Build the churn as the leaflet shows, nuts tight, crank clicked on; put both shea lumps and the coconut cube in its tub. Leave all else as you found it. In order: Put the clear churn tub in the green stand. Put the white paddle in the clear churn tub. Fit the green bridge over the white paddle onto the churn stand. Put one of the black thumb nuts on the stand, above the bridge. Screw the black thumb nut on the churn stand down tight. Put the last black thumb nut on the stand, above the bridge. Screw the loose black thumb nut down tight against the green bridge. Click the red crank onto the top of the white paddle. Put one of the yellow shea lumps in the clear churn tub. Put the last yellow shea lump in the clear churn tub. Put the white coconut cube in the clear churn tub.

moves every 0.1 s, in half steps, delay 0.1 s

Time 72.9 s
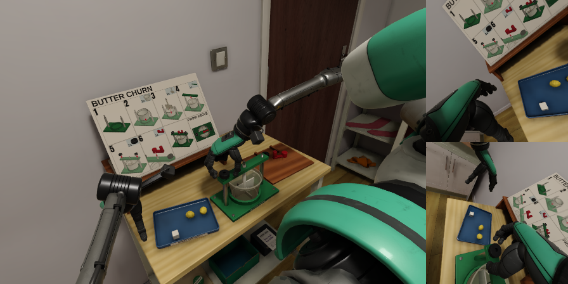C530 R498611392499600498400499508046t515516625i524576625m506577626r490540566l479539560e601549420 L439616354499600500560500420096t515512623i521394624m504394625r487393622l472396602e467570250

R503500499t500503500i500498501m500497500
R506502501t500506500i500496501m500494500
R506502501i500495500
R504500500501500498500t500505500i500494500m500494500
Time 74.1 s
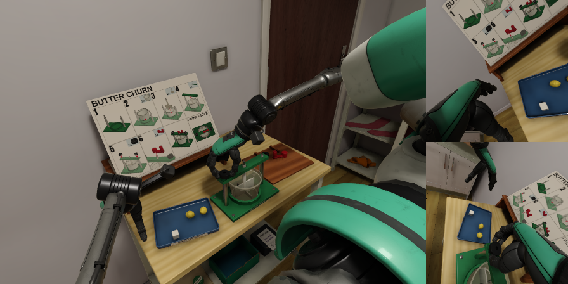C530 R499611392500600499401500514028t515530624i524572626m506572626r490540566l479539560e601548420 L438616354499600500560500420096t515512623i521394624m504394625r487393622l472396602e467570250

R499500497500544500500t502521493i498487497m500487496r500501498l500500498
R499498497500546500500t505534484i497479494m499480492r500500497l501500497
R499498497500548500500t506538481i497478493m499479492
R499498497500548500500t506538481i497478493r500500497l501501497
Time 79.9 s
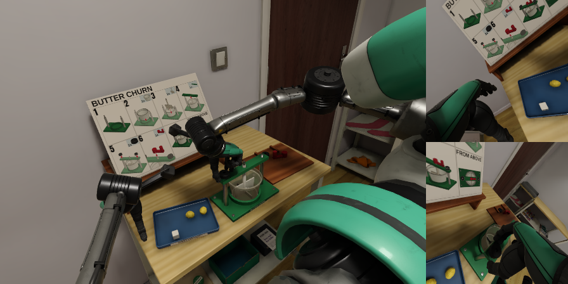C530 R497611392499600500545500589046t514517624i523577625m506577625r490541566l478539559e566552399 L438616354499600500559500420096t515512623i521394624m504394625r487393622l472396602e467570250

R502498501498400499500
R502498501498400499500
R501500498500400500500e571500552
R501500498500400500500
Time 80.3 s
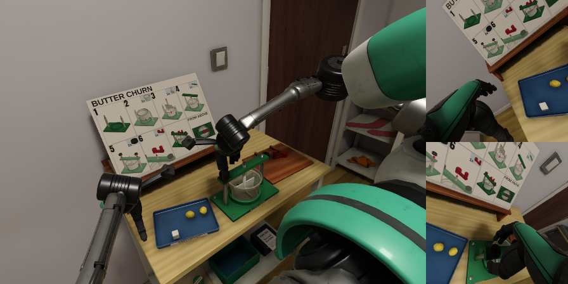C530 R497611392499600499472501596046t514517624i523577625m506577625r490541566l479540559e580550411 L439616354499600500559501420096t515512623i521394624m504394625r487393622l472396602e467570250

R503500499500400500500
R502500501498400499500
R502500501498400499500
R502500501497410501500
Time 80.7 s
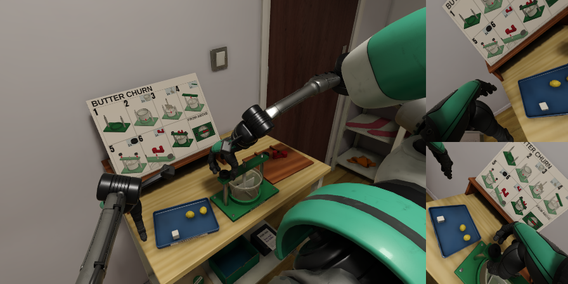C530 R498611392500600500414501551046t514517624i523577625m506577625r490541566l479540559e596553420 L439616354499600500560501420096t515512623i521394624m504394625r487393622l472396602e467570250

R501498503499432502500
R498500504499458502500
R497500501497482501500
R500500500
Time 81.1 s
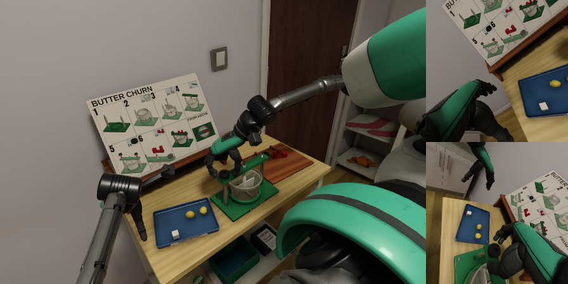C530 R498611393499600500400499509046t514517624i523577625m506577625r490541566l479540559e601556422 L438616354499600500560500420096t515512623i521394624m504394625r487393622l472396602e467570250

hold
R500500500500500500500
R500500500
hold
R503500499t501504500i500496500m500495500
R508502497
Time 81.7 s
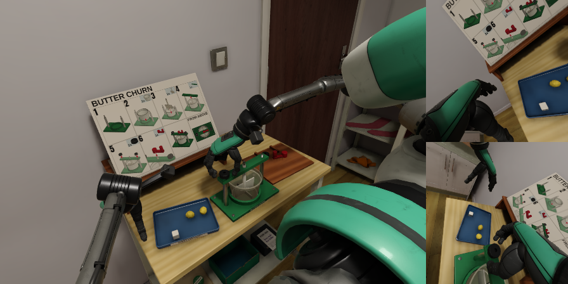C530 R498611393499600499400499508044t514517624i523576625m506576625r490541566l479540559e601556422 L438616354499600500560500420096t515512623i521394624m504394625r487393622l472396602e467570250

R510502498501500498500t501504500i500496500m500495500
Rt500503500i500496500m500495500
Rt500503500i500496500m500499500
Rt500503500i500496500
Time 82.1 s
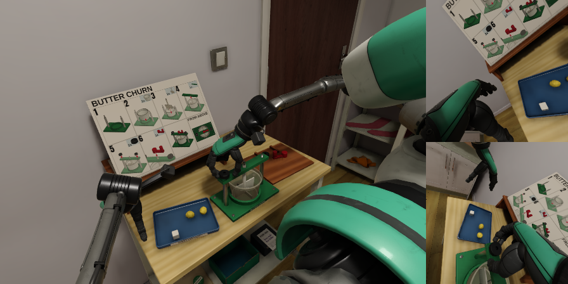C530 R499611392500600500400500508036t515521624i523572625m506572626r490541566l479540559e602556422 L438616354499600500560500420096t515512623i521394624m504394625r487393622l472396602e467570250

Rt500503500i500501500m500500499
R503500499t500503500i500502500
Rt500503500
Rt500503500m501500500
R500500500500510500500t500503500
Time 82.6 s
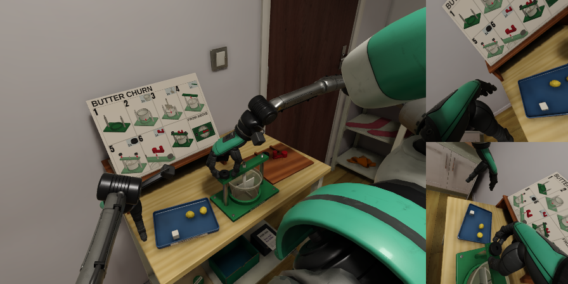C530 R499611392500600500400500508032t515526624i524573625m506573625r490541566l479540559e602556422 L438616354499600500560500420096t515512623i521394624m504394625r487393622l472396602e467570250

R501500498500528500500t500503500
R499500497500542500500t500503500
R499498497500546500500m499500500
R499498497500548500500t500502500
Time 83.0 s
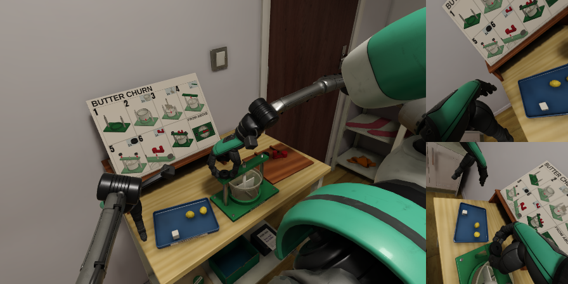C530 R499612392500600499406500535029t515529624i524573625m507574625r490541566l479540559e599554421 L438616354499600500560500420096t515512623i521394624m504394625r487393622l472396602e467570250

R499498497500548500500t500503500
R499498497502548501500
R499500497502546501500
R498500499500534500500t501512496i499493499m500493498r500500499l500500499
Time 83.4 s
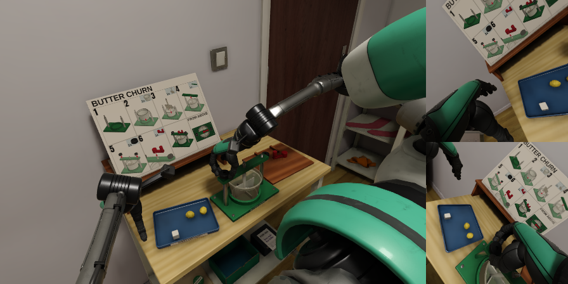C530 R499611391499600499424500565028t515531624i524573625m506574625r490541566l479540559e592552418 L438616354499600500560500420096t515512623i521394624m504394625r487393622l472396602e467570250

R500498500500516500500t503527488i499485496m500485495r500500497l500500497
R500498500t506538480i498479494m499479492
Rr500500497
Rt506537481i497480494r500500497l501501498
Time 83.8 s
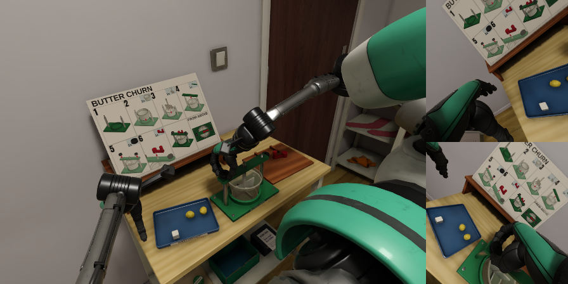C530 R499612391499600499429500570023t514534623i524570625m505572625r490540563l479540557e590552417 L439616354499600500559500420096t515512623i521394624m504394625r487393622l472396602e467570250

R499498502500512500500l501501498
R499498502500530500500r500500497l501501498e474488485
R497498501500544500500t508537480r500500497l500500498
R499498502500552500500
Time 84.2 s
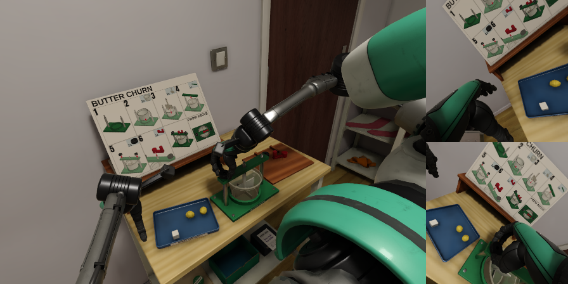C530 R498612391499600499443500582023t511533623i524569625m505572625r490541560l479541554e585550414 L438616354499600500560500420096t515512623i521394624m504394625r487393622l472396602e467570250

R499498502500554500500m500480492r500501497l500500498
R499498502501554498500
R501498503501554498500t513538480l500501498
R503498503501552498500
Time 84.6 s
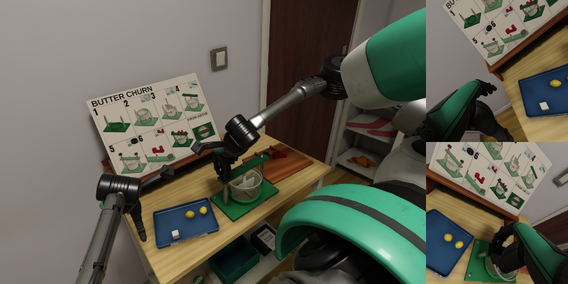C530 R497612390499600499478501598022t512534623i525567625m506573625r490541557l479541552e576551408 L438616354499600500560500420096t515512623i521394624m504394625r487393622l472396602e467570250

R506498502500540500500i497484495m499478492r499501499
R508498501500520500500
hold
hold
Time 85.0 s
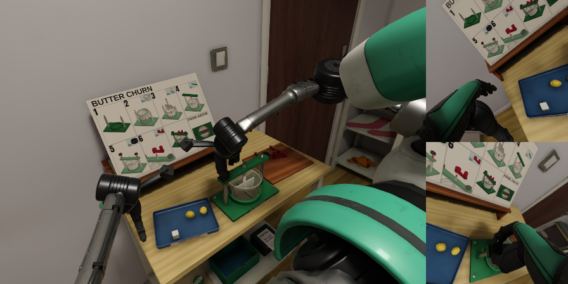C530 R497612391499600499495501600022t512534623i525567625m505573625r490542556l478542551e573551406 L438616354499600500560500420096t515512623i521394624m504394625r487393622l472396602e467570250

hold
R506500502501526498500t512537480i496483494r500501499
R503498503500548500500
R501498503500554500500
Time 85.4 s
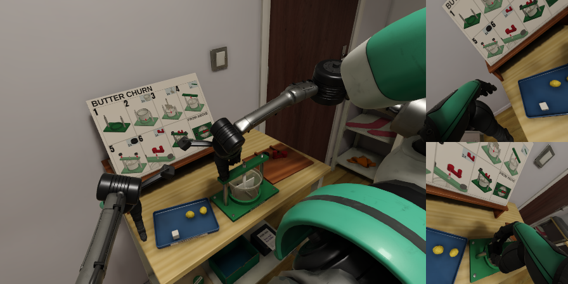C530 R497612391499600499511501599022t512533623i526568625m505572625r490543556l478542551e570552403 L438616354499600500560500420096t515512623i521394624m504394625r487393622l472396602e467570250

R503498503500552500500
R504498502500534500500t515538479i495483494m500479491
hold
R506498501
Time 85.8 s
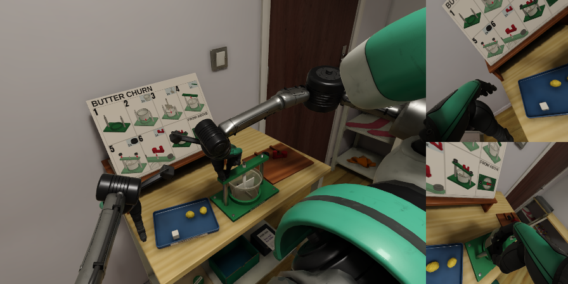C530 R496612391499600500534500594022t509534623i525567625m506572625r490543556l478542551e566554400 L438616354499600500559500420096t515512623i521394624m504394625r487393622l472396602e467570250

R506498501498504499500t518538479
hold
Rt519538479
R506498501501506498500
R506498501500524500500t519539478i496482494
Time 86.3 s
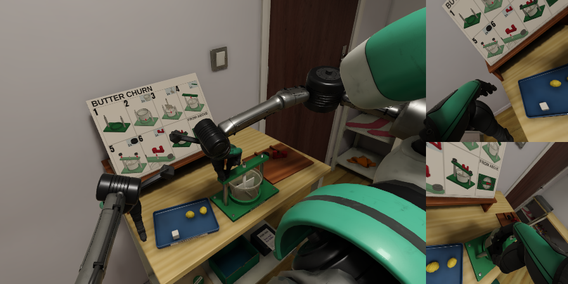C530 R496612391499600500534501594021t517534623i525567624m506572625r490543556l478542551e565554399 L438616354499600500560500420096t515512623i521394624m504394625r487393622l472396602e467570250

R508498497498540499500t503531483m500478491
R505496489498546499500t491512495i498485495m500482493e476502470
R499496487500544500500t490507498i499485495e476490466
R496498485500528500500t491509497i499485495m500485494e486492477
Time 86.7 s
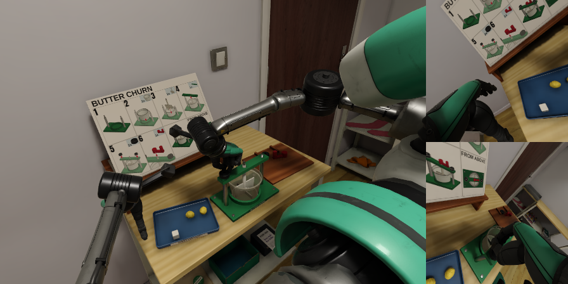C530 R498612393500600500560500580000t529561612i521562623m506563623r490543556l478542551e562554395 L439616355499600499559500420096t515512623i521394624m504394625r487393622l472396602e467570251

Rt491510495i499483494m500484494e492496488
Rt491510494m499483493
R496500485497500501500i499482493m499482492
Rt491508495i500483494m499484493r500501499l500501499
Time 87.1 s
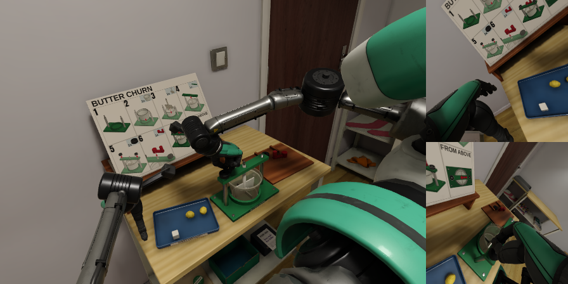C530 R498611394500600501566500575000t529562613i521562624m506563624r490543556l478542551e561554394 L439616355499600499559500420096t515512623i521394624m504394625r487393622l472396602e467570250

Rt490502500i500487496m500487495r500501498l500501498
R497498497500500500500t489494503i500492498m499491497r500501498
Rt488488506i500496500m499495499r500501498l500501498
Rt487481508i501501501m499499500r500501498
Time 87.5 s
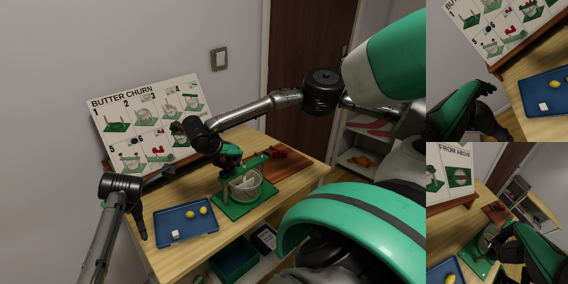C530 R498611394500600501567499574000t529559614i521561624m507562624r490544554l478543549e561554394 L439616354499600500560500420096t515512623i521394624m504394625r487393622l472396602e467570250

Rt487481508i502502501m500501500r500500501l500500501
Rr500499503l501498503
R499496491t491482507i501502500m500501500r500500503
R500482489t491474508i501507501m500507501r500498506l501498505e502482496
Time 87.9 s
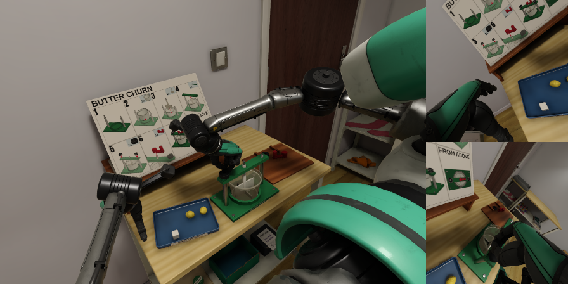C530 R497611395499600502568499574000t524553616i523564626m506564625r490543555l478542550e561553394 L438616354499600500560500420096t515512623i521394624m504394625r487393622l472396602e467570250

R508464501498490499500t492465507i500514500m500513500r500496506l501497505
R521452527500480500500t496470503i500514500m500514500r500498505l500499504
R537458555500472500500t499483501i500509499l500499502
R553482575498468499500r500500502l500500502e577450555
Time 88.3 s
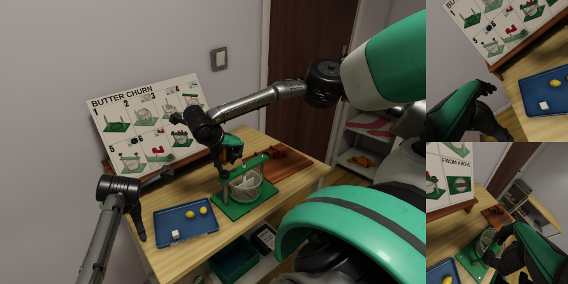C530 R501602399499600501557499582047t515517624i523579626m506578625r490540562l478539556e568546399 L438616354499600500560501420096t515512623i521394624m504394625r487393622l472396602e467570250

R560506584498466499500r500500502e586442548
R560522582498464499500r500500502l501500502e587460546
R559536580498464499500r500500502e585490550
R555538580500466500500r500500502l500500502
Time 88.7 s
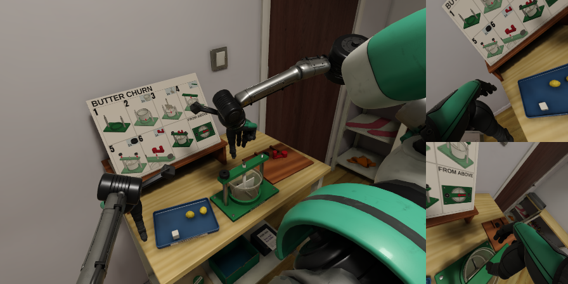C530 R513605415499600500536500593051t515514625i523579625m506579625r490540564l479539558e587538410 L439616354499600500559500420096t515512623i521394624m504394625r487393622l472396602e467570250

R556544578500466500500e588524549
R555548576500466500500l500500501
R553550575500466500500
R552554572500466500500
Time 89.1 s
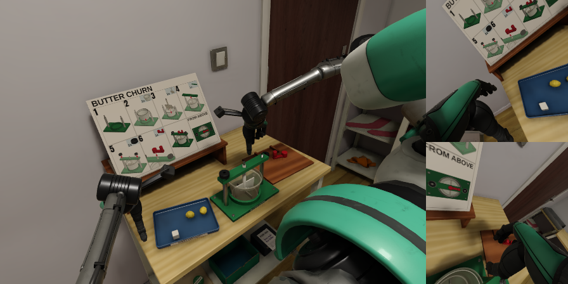C530 R524615432499600500511501599051t515514625i523579625m506580625r490540566l478539559e605543420 L439616354499600500559500420096t515512623i521394624m504394625r487393622l472396602e467570250

R552558572500466500500
R551560570500466500500
R546560565499466502500
R541556557499470502500
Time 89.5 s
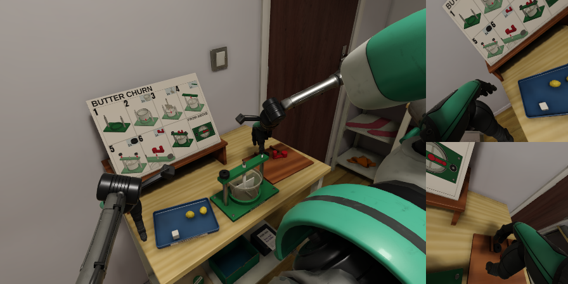C530 R536628448499600499485501599051t515514625i523579625m506580625r490540566l479539559e622550423 L438616354499600500560501420096t515512623i521394624m504394625r487393622l472396602e467570250

R530548541500480500500e541538505
R519536526e524534504
R509522515502498501500e510520502
R502508505e502506501
